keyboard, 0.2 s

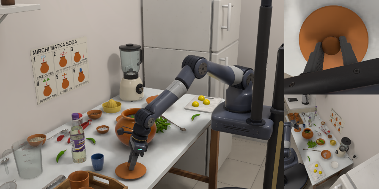R -69 780 1299, -30 95 -6, -19 0 98, 31. Base. Camera 817, -1 33 94, 100 3 0

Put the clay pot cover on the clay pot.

> x8
